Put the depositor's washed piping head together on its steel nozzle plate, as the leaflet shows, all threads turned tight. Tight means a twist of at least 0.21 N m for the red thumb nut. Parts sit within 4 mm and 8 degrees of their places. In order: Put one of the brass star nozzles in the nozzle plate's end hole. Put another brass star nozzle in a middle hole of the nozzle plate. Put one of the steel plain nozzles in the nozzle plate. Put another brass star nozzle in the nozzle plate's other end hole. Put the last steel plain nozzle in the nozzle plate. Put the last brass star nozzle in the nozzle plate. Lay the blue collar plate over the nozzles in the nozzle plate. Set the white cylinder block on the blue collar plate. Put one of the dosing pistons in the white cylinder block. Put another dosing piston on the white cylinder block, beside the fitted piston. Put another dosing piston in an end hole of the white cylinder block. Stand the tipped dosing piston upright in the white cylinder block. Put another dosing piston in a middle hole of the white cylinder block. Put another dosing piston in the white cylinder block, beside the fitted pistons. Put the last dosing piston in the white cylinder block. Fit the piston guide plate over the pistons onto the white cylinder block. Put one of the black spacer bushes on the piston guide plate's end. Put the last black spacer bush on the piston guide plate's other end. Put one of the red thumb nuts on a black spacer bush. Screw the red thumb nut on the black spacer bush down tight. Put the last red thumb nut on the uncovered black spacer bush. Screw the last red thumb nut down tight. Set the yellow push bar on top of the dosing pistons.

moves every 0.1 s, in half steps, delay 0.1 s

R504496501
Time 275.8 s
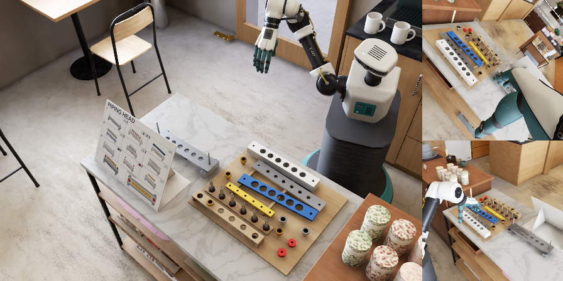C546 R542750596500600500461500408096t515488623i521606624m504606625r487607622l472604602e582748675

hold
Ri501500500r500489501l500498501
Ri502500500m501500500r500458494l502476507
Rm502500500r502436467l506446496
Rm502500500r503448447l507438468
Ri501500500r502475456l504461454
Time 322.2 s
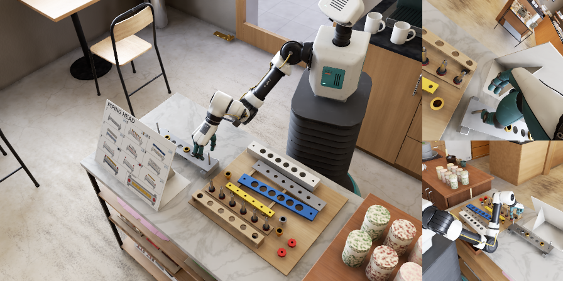C546 R476803521499600503430502429044t515517625i523576625m506576626r490541565l479540559e517810590

R572500420500464500500
R573502419498462499500
R573504419498464499500
R572506420498464499500
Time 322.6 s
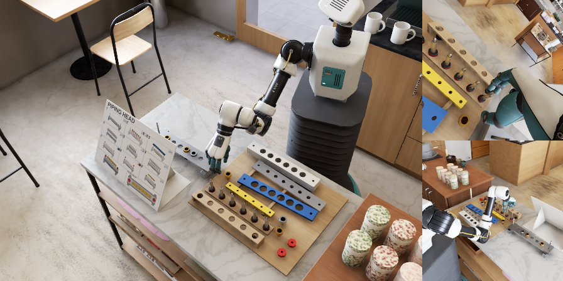C546 R491804504499600502452502413044t515517625i523576625m506576626r490540566l478539560e531811572

R572504420498464499500
R570506419498464499500
R570506419498464499500
R572508420498462499500
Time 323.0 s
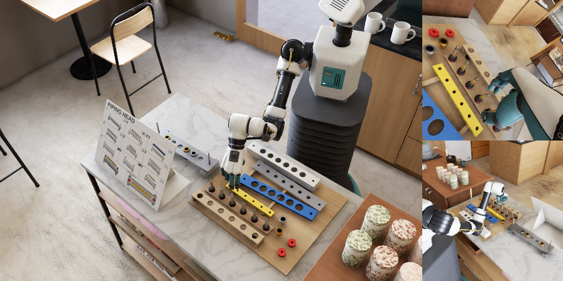C546 R505806486499600502476502403044t515517625i523576625m506576626r490540566l478539560e544808559

R572508420498462499500
R572510420498464499500
R572510420498464499500
R572514420497464501500
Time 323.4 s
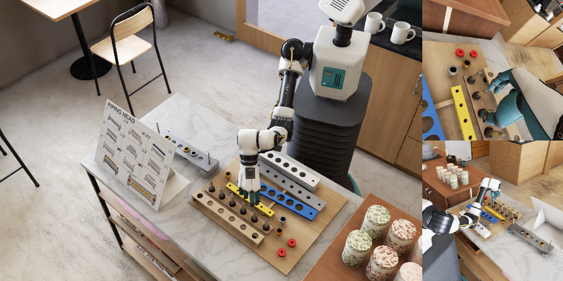C546 R520809469500600502503502400044t515517625i523576625m506576626r490540566l478539560e552802550

R570518422497464501500
R568526425497466501500
R564532427498468499500
R551536445498476499500
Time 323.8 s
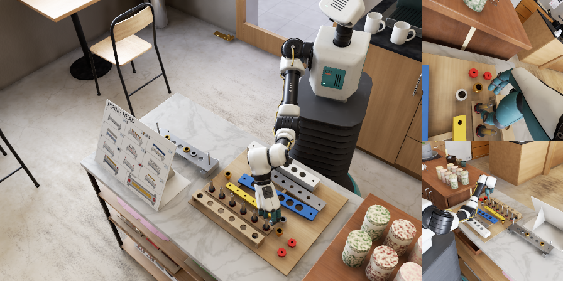C546 R534814453499600501528501404044t515517625i523576625m506576626r490540566l478539560e557792543

R532534466497484501500
R517522485497492501500
hold
R502498501
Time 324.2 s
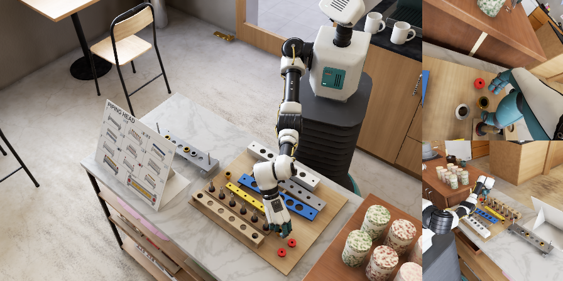C546 R540820446500600500538501408044t515517625i523576625m506576626r490540566l478539560e559785539

hold
R502500501
R502514501
R502530501t500505500i500495500m500494500
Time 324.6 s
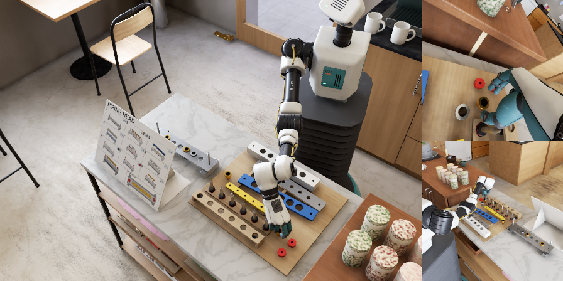C546 R540821446500600500538500408044t515517625i523576625m506576626r490540566l478539560e559785539

R502534501
R503524502t500505500m500494500
R503510502498500499500t500505500i500495500m500494500
Rt500505500m500494500
